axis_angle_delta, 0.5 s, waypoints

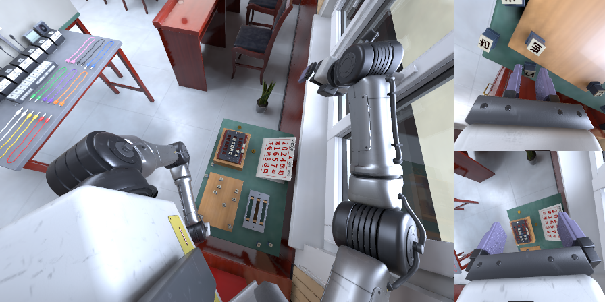R 633 205 517, 35 45 -82, 57 -80 -19, 94. L 44 50 29, 0 0 -100, 90 -43 0, 28. Base. Head 57 68. Camera 191 48 874, 20 31 -93, 84 -54 0

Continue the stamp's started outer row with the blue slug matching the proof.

right position: 0.0 0.0 0.1
left position: -0.1 -0.1 0.0; rotation: -0.05 0.02 1.00 0.8; gripper: 0.8
base: 0.0 0.0 0.0
